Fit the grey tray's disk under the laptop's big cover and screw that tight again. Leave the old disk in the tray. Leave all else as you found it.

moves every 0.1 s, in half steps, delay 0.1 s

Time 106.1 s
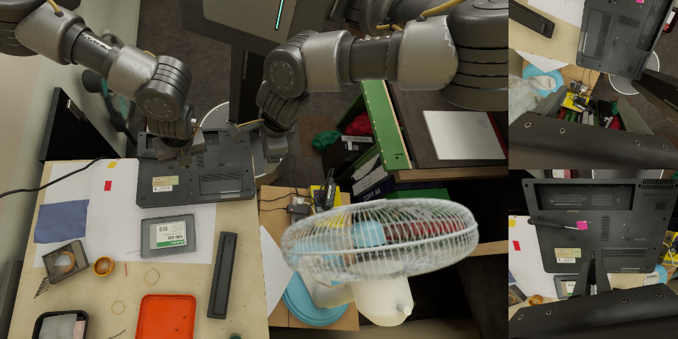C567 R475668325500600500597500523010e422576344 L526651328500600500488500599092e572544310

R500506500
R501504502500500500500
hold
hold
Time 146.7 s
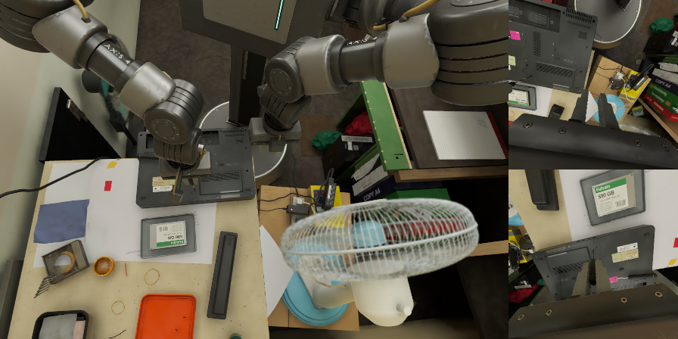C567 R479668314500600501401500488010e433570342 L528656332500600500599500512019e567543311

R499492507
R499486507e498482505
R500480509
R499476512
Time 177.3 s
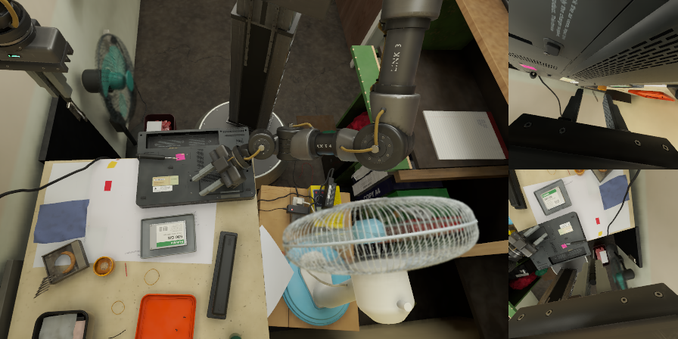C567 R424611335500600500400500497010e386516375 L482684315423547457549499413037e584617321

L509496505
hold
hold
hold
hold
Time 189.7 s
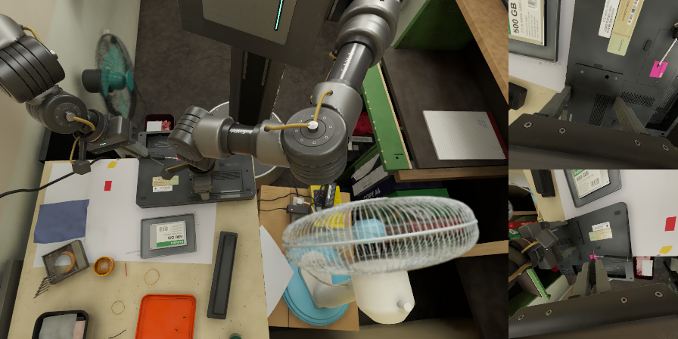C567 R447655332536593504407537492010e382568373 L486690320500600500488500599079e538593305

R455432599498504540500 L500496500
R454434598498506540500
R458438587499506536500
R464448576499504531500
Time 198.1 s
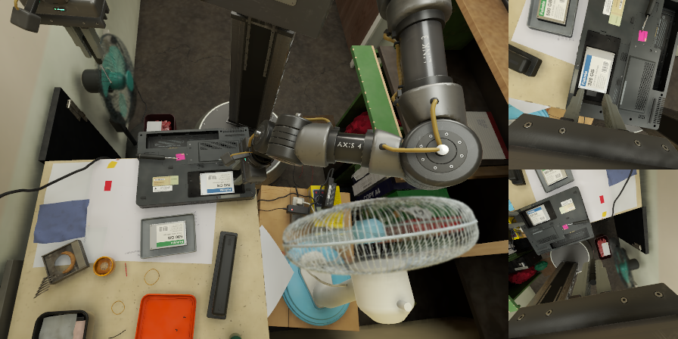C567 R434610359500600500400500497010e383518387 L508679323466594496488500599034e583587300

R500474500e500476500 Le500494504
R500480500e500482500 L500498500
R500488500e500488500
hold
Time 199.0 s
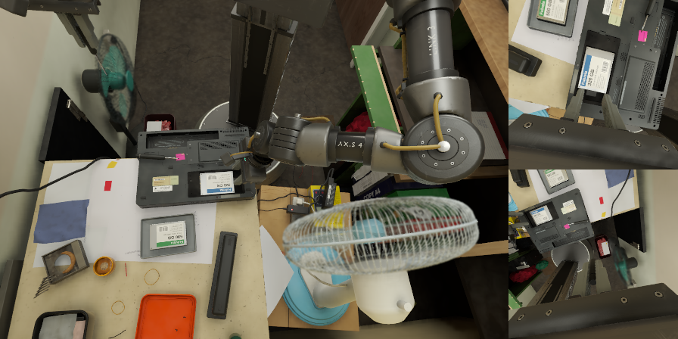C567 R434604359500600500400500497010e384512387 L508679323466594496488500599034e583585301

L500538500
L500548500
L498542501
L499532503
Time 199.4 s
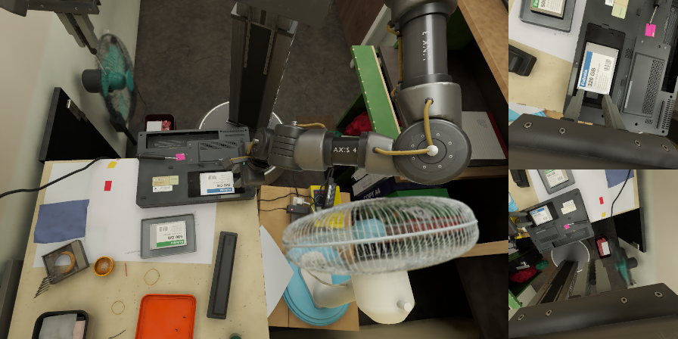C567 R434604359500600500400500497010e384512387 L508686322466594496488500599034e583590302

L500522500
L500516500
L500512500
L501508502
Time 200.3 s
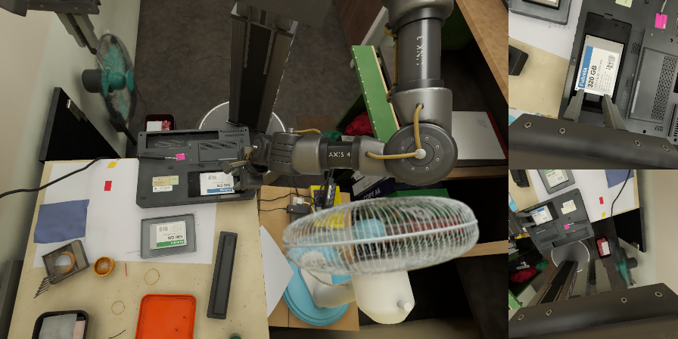C567 R434604359500600500400500497010e384512387 L508692323466594496488500599034e583595304

L500500500500500500480
hold
hold
hold
hold
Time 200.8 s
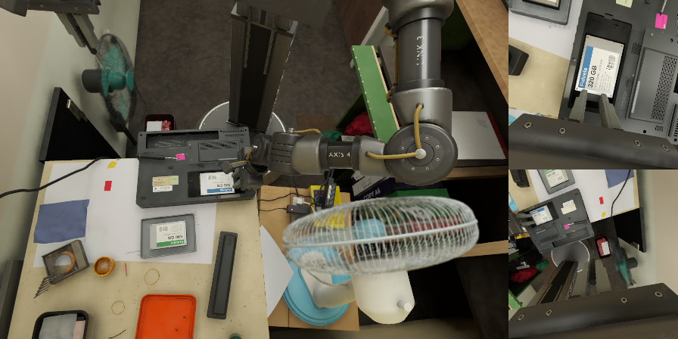C567 R434604359500600500400500497010e384512387 L508692323466594496488500599023e583595304

hold
L500494500
L500490500
L500486500
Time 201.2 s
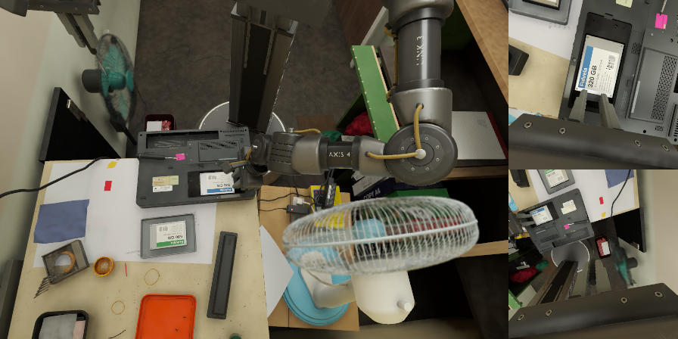C567 R434604359500600500400500497010e384512387 L508691323466594496488500599023e583594304

L501484502
L500474500e496476491
L499464498e495470489
L491460500
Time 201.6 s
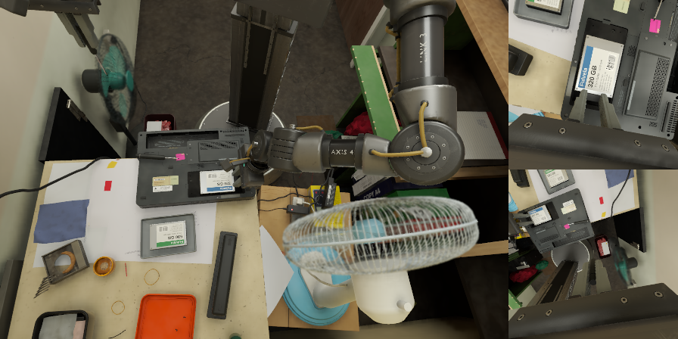C567 R434604359500600500400499497010e384512387 L508687322466594496488500599023e583592303

L478464501
L447478500
L421492496
L404500497
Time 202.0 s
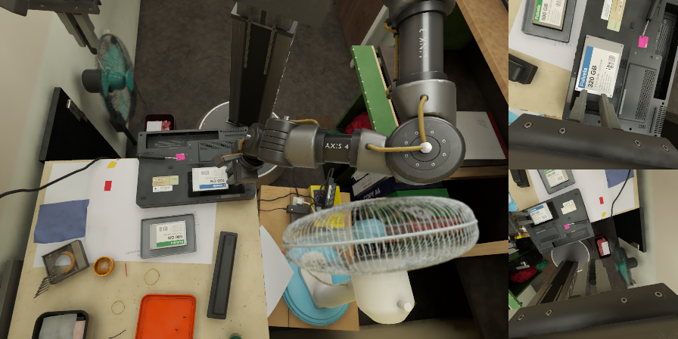C567 R434604359499600500400499497010e384512387 L499681322466594496488500599023e573588301

L402500496e406502510
L400500497e404500515
L406500496e410500519
L414506499
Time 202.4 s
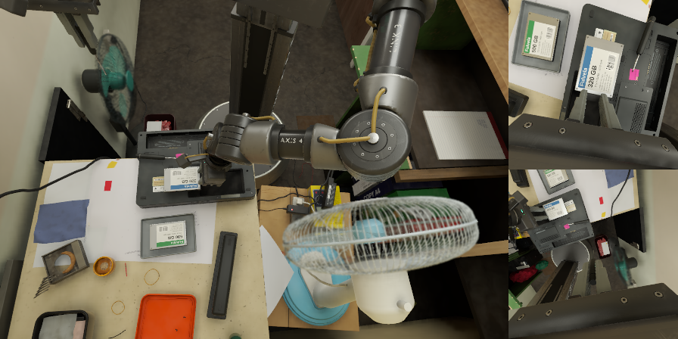C567 R434604359500600500400500497010e384512387 L479682321466594496488500599023e554588304

L431512498
L457522497
L484528498
L500526500
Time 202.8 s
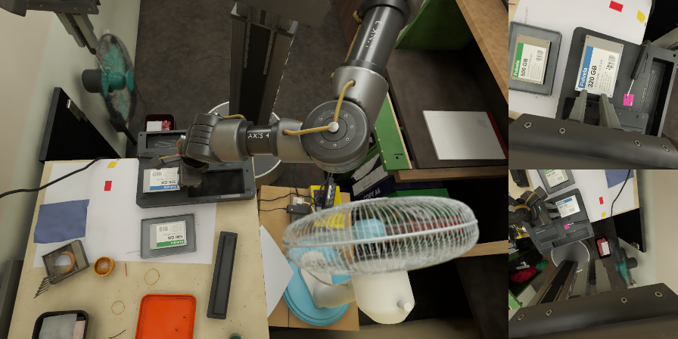C567 R433604359500600500400500497010e384512387 L469685321466594496488500599023e546591307

L502514499
L500506500
L500504500
hold
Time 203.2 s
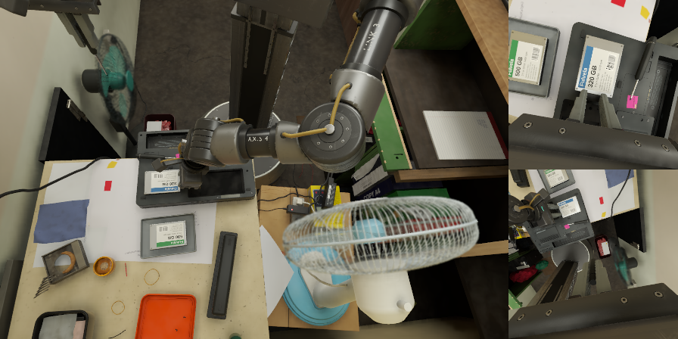C567 R434604359500600500400500497010e384512387 L469688321466594496488500599023e546594309

hold
hold
L500500500500500500511
hold
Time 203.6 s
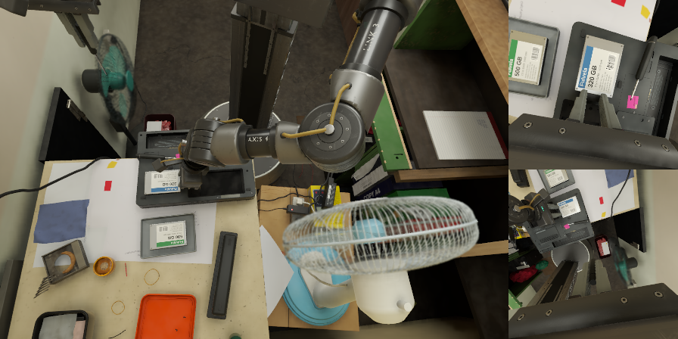C567 R434604359500600500400500497010e384512387 L469689321466594496488500599023e546594308

hold
hold
hold
hold
L501474502
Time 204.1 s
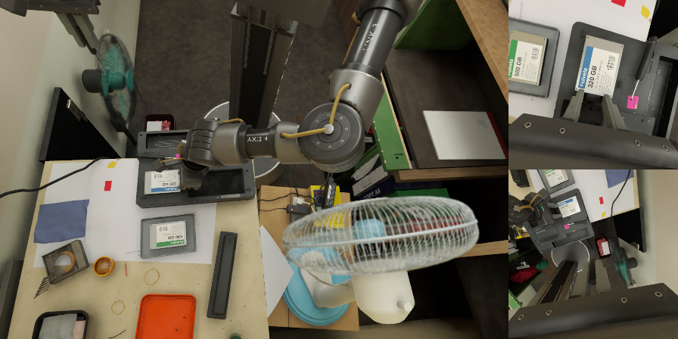C567 R434604359500600500400500497010e384512387 L469689321466594496488500599034e546594309

L500450500497502499505
L498436490494512496500e491444484
L495440480488524492516
L492442464481540487500
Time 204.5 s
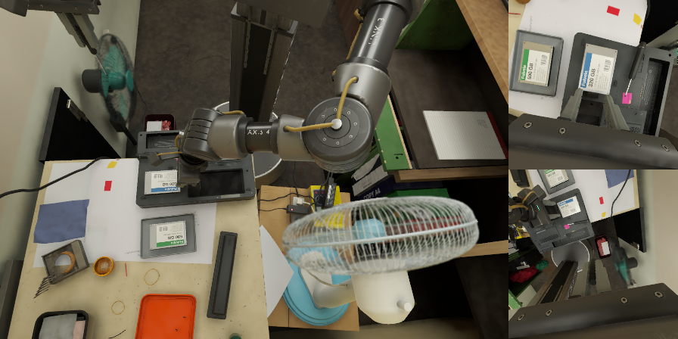C567 R434604359499600500400499497010e384512387 L469678319468594494496505600050e544584306

L490448454476552480512
L489446446472560477500
L489446446473562475511
L491446445475564474500e441422520
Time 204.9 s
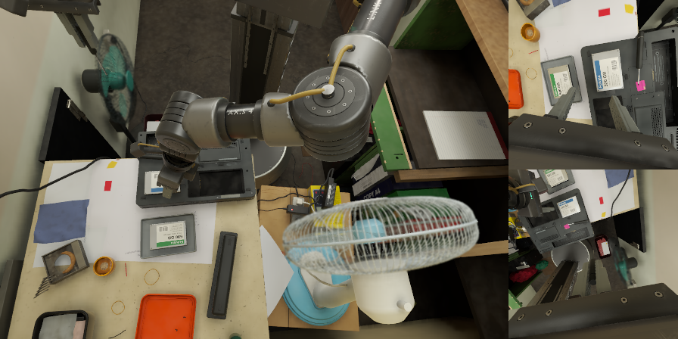C567 R434604359500600500400500497010e384512387 L467667309478597488536519591073e535570307

L488444444477564473512
L489446446479564472500
L489446446481564471511
L491446445484564470500e450458536
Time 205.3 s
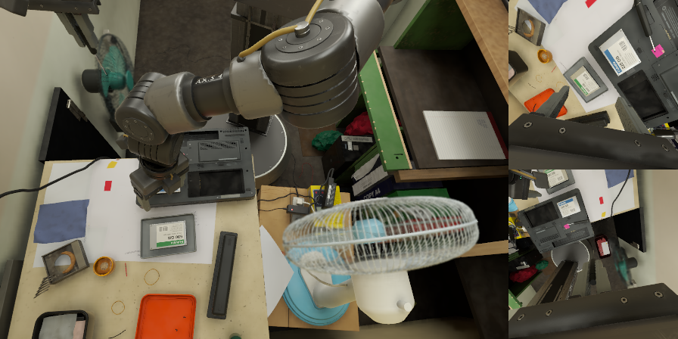C567 R434604359500600500400499497010e384512387 L465656298490598481576520562096e524556312

L489446446486562469509e456476533
L489450450487558471500e458490532
L493456459490550474503e461494531
L496472471493536479500
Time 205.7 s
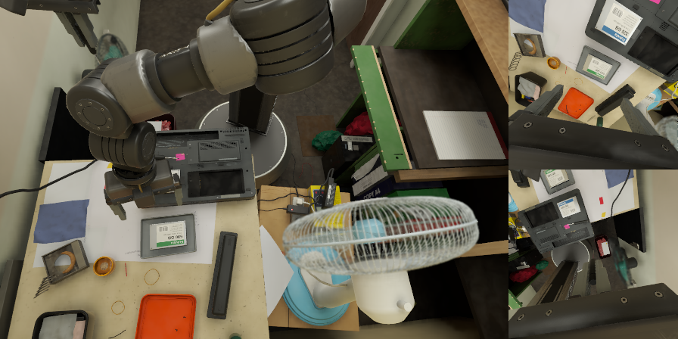C567 R434604359500600500400500497010e384512387 L463647289500597475595508529108e517553317

L497480479496522486500
L499492492498510495500
hold
L500500500
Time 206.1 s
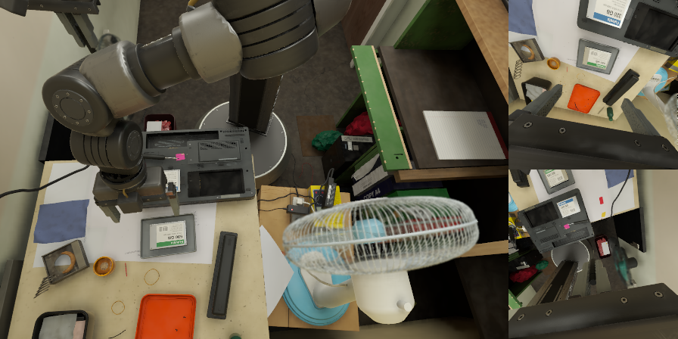C567 R434604359500600500400500497010e384512387 L462644285504596473599500515108e513552321

hold
hold
R500502500 L500504500
R500512500e500514500 L500512500e502518499
R500526500e500528500 L501528502e502532499
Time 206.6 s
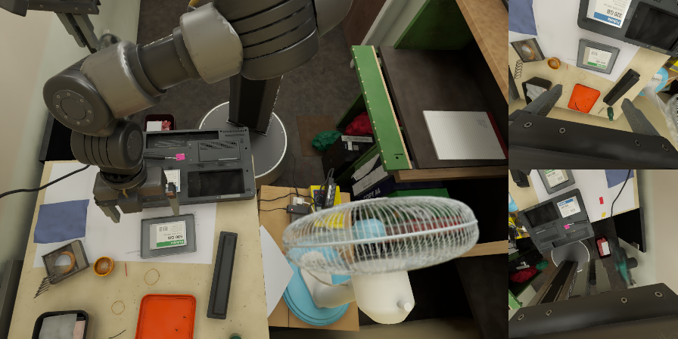C567 R434604359500600500400500497010e384512387 L462644285504596473599500515108e513552321

R500542500e500542500 L501542502e502542499
R500552500e500548496 L500552500e500550500
R501554502e500550496 L499554498e498552501
R500548500e499546498 L500548500e500546500
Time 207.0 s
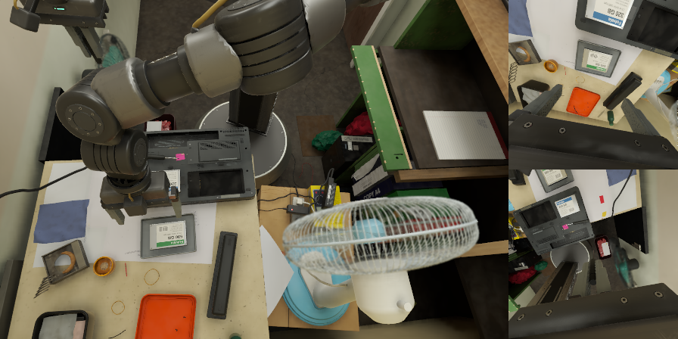C567 R434612359500600500400499497010e383520386 L462651285504596473599500515108e513560321

R502542499e500544500 L502542499e500542500
R503544501e500546500 L500544500e500544500
R501544502e500546500 L500544500e500546500
R500542500e500544500 L500542500e500544500
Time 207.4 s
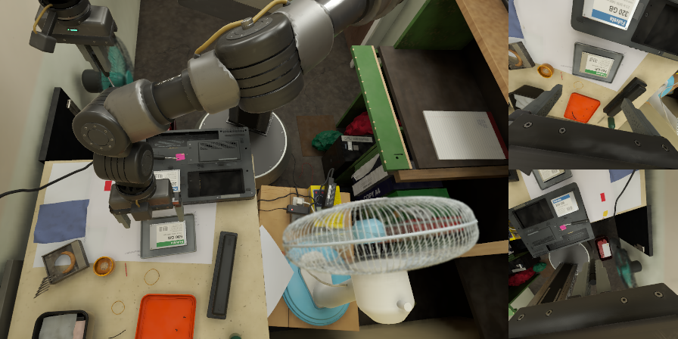C567 R434621359500600500400500497010e383529386 L462661285504596472599500515108e513570321

R499542498e500542500 L500542500e502542499
R500542500e501542502 L500542500e500542500
R500544500e500544500 L501544502e500544500
R501540502e501542502 L500540500e500542500
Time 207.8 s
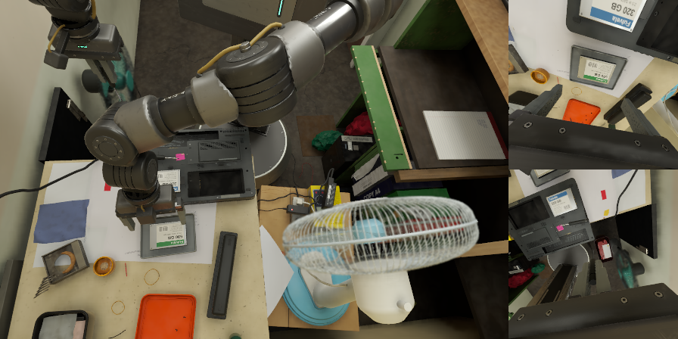C567 R434631359500600500400500497010e383540386 L462671285504596473599500515108e513581321

R500532500e501536506 L500532500e502534499
R500516500e501522508 L502516499e502520499
hold
hold
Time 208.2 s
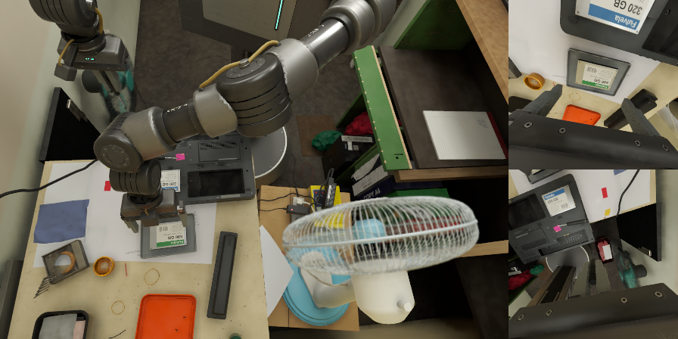C567 R434637359500600500400500497010e383545387 L462677285504596473599500515108e513585321

L501502502
hold
R500502500
L499508498
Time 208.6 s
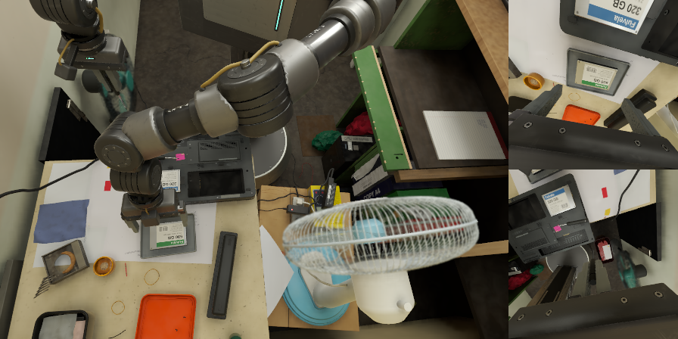C567 R434636359500600500400500497010e383545387 L462676285504596473599500515108e513585321

L502534495
L504558489e497558499
L504568489
L504562489
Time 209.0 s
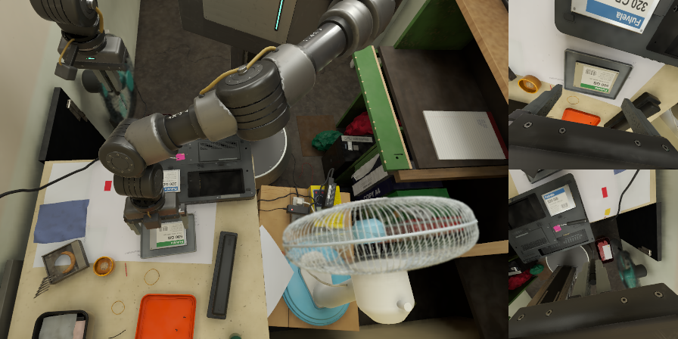C567 R434637359500600500400500497010e383545387 L462682284504596473599500515108e512591321

L503550492500502500500e496550506
L502538495
L501530497
L499526498
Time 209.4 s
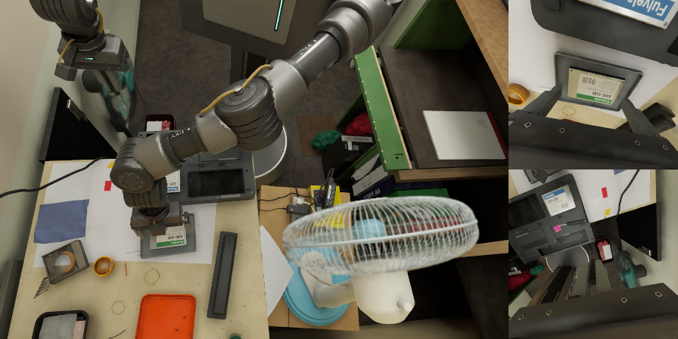C567 R434637359500600500400500497010e383545387 L463694282504596473599500515108e511603323

L500518500
L500512500
L500508500
hold
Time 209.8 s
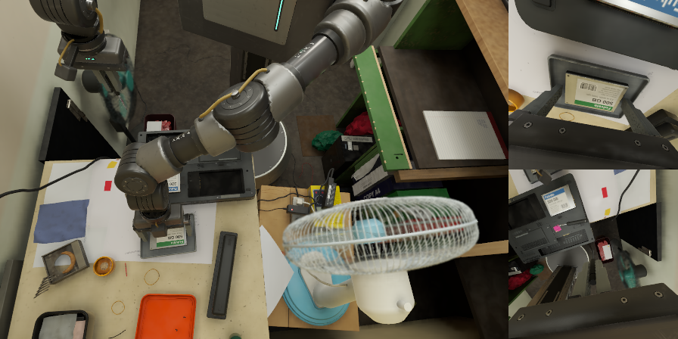C567 R434637359500600500400500497010e383545387 L463697282504596473599500515108e511605324

hold
hold
L500500500500500500480
hold
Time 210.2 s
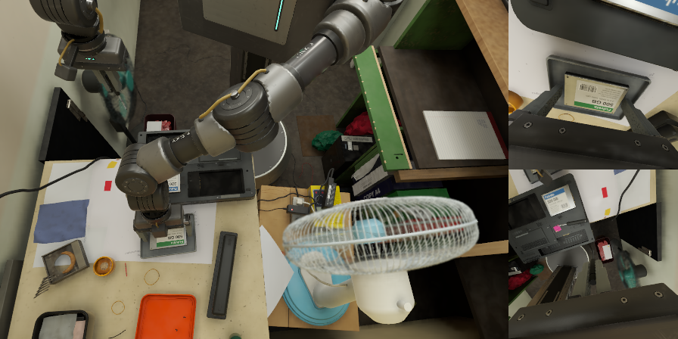C567 R434637359500600500400500497010e383545387 L463698282504596473599500515108e511605324

hold
hold
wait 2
L501480502
L501458502
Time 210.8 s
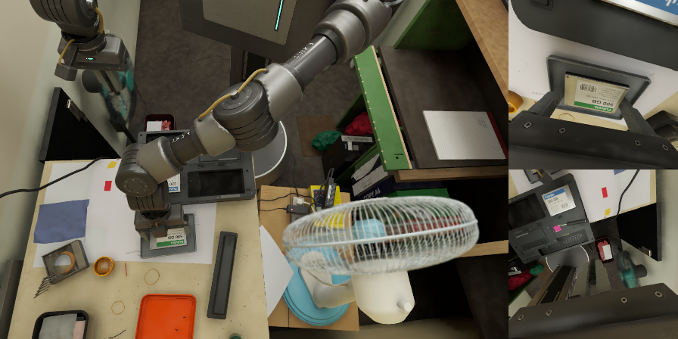C567 R434637359500600500400500497010e383545387 L463698282504596473599500515099e510605324

L503444503503500501500
L511442510504500500500
L530442533513500501500
L548440557521502502500
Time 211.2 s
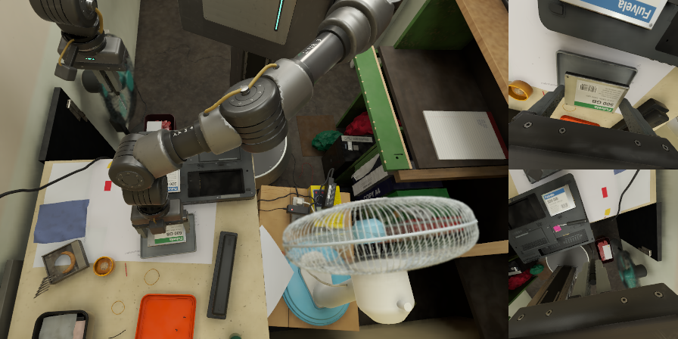C567 R434637359500600500400500497010e383545387 L465685285504597476599500514099e516595318

L562440575526504504500e587432441
L570446582526504504500e589432449
L573462583518502501500e574438464
L572482582e557456476
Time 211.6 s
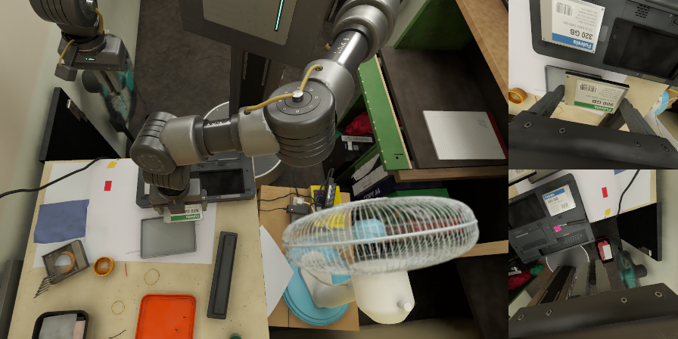C567 R434637359500600500400500497010e383545387 L478675301500600490599501512099e533581308

L572506577495500498500e539482485
L571522573483500497500e516500493
L564530563477502497500e489500505
L552528551479502496500e468488517
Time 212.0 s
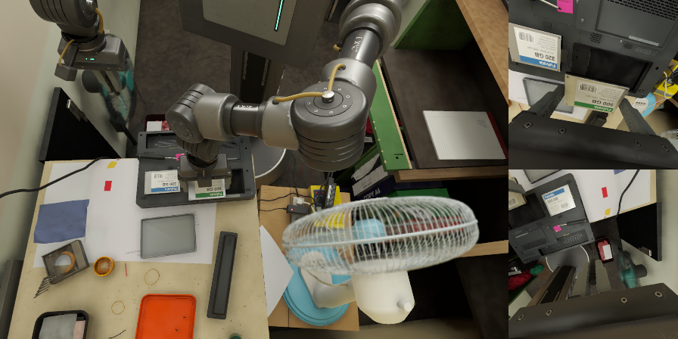C567 R434637359500600500400500497010e383545387 L492678315501598481599501512099e537579306

L537520538485500496500e466490517
L521512523490500498500e473496514
L511506510
hold
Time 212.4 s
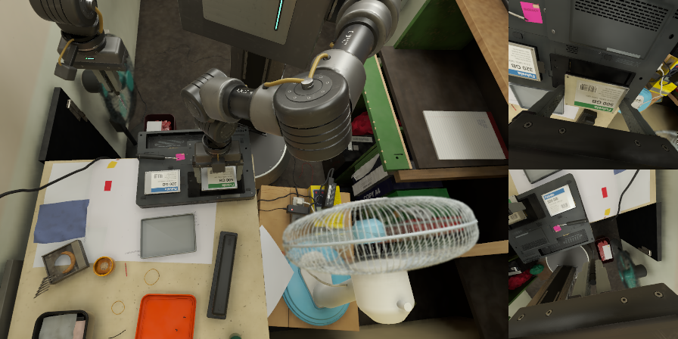C567 R434637359500600500400500497010e383545387 L497681320503596473599500511099e533578308

hold
hold
hold
L501514502
L503528501
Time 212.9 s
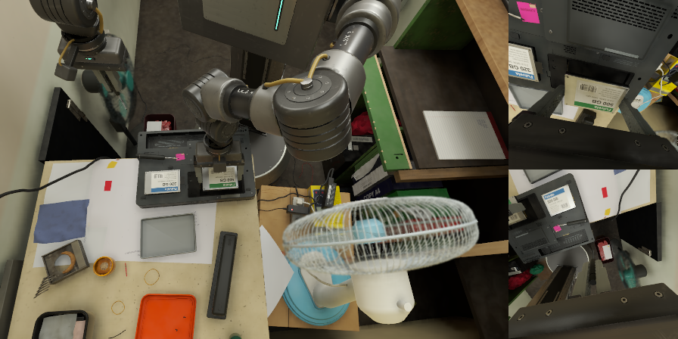C567 R434637359500600500400500497010e383545387 L497682320503596473599500511099e532579308

L503536501500498500500
L502532499
L500524500
L500512500
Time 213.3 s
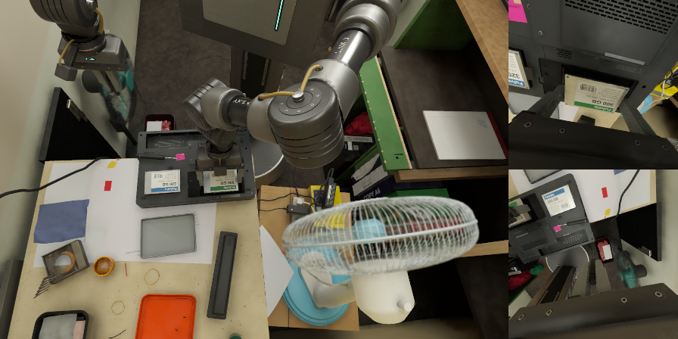C567 R434637359500600500400500497010e383545387 L498688320503596473599500512099e532584308

L501506502
hold
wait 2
L500500500
L500504500
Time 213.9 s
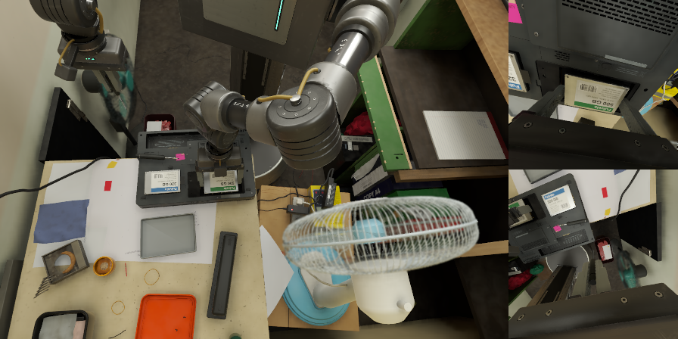C567 R434637359500600500400500497010e383545387 L498689321503596473599500512099e531585308

L500508500
L500510500
L500510500
L500510500
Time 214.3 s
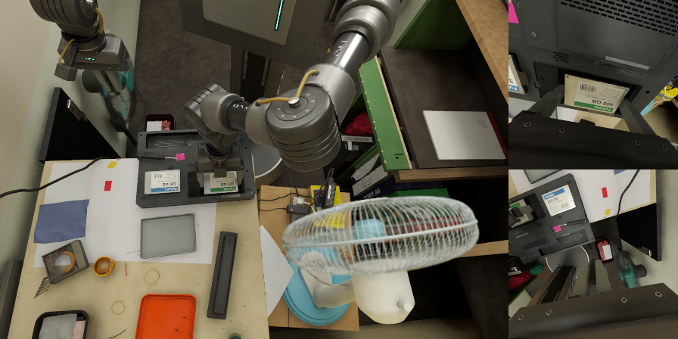C567 R434637359500600500400500497010e383545387 L497691320503596473599500512099e531586308

L502508499
L503506501
L501504502
hold
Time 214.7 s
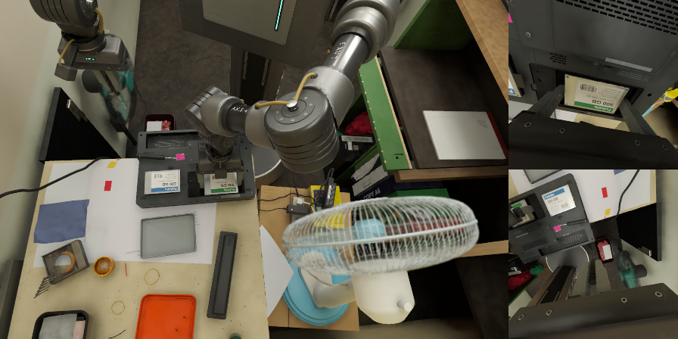C567 R434637359500600500400500497010e383545387 L498693320503596473599500512099e531588308

L500502500
L502500499
hold
hold
hold
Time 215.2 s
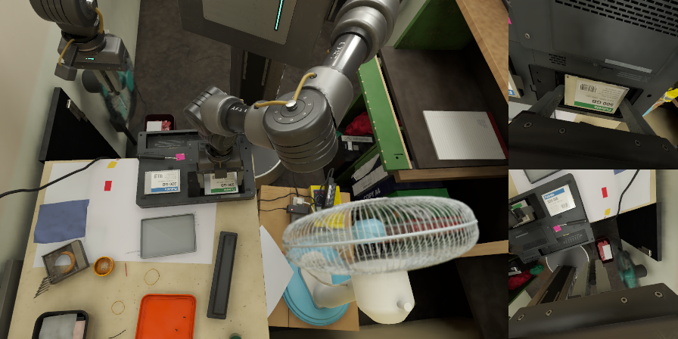C567 R434637359500600500400500497010e383545387 L498693321503596473599500512099e531588308

hold
hold
L497500499500500500510
L497500499498500501503
hold
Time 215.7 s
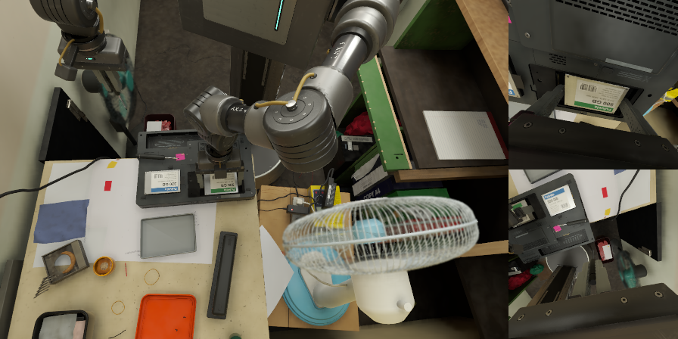C567 R434637359500600500400500497010e383545387 L498693320503596473599500512102e531588308

hold
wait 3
L500498500
L500496500500500504500
L500492500500500509500
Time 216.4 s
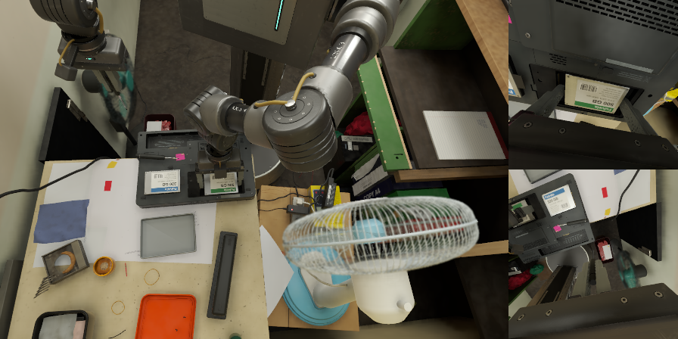C567 R434637359500600500400500497010e383545387 L498693320503596472599500512102e531588308

L500490500499500513500
L500490500499500512500
L498494501499500507500
L493498499
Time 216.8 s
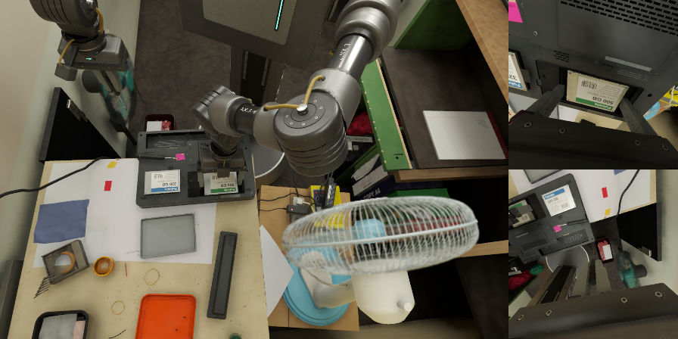C567 R434637359500600500400500497010e383545387 L497691320495596471599509512102e535587306

L489500500
L489500500
L491500500
L493500499
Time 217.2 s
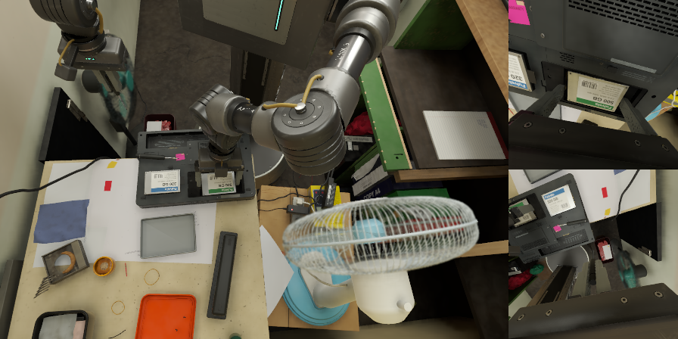C567 R434637359500600500400500497010e383545387 L495691320495596471599508512102e534587307

L493500499
L493500499
hold
hold
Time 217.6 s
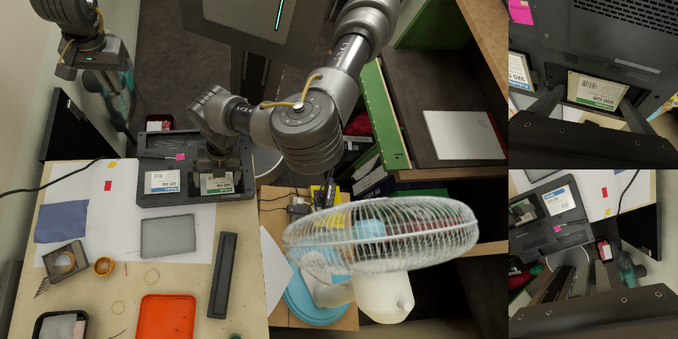C567 R434637359500600500400500497010e383545387 L495691320496596471599508512102e533588307

L498496501
L501490502
L501480502503500501500
L501474502509502500470
L503486501524502496500
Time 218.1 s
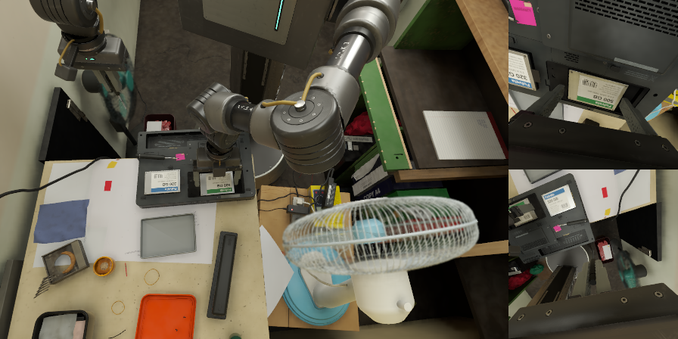C567 R434637359500600500400500497010e383545387 L494688320495596473599508512102e535585306

L501502502538502492460
L499514503541500493468
L499516503531500495478
L499514503516500497500
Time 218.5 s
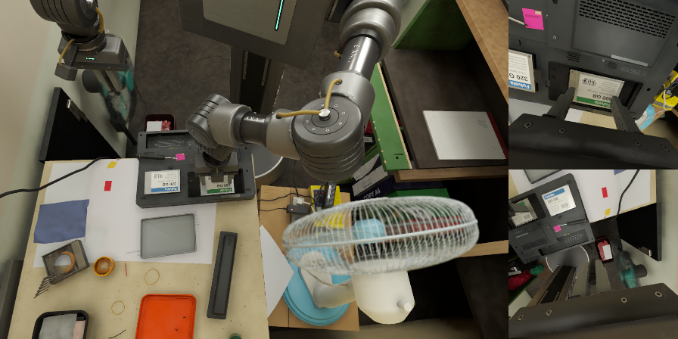C567 R434637359500600500400500497010e383545387 L495689321499600496599501512051e543587303

L499510503
hold
hold
hold
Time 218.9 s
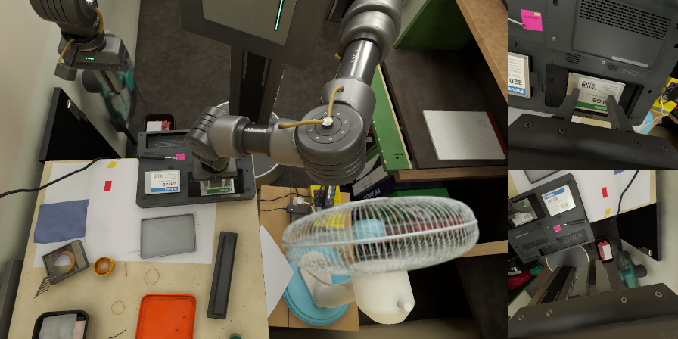C567 R434637359500600500400500497010e383545387 L494690321500600500599500512050e543589303

L500502500
L500504500
L501508502
L501508502
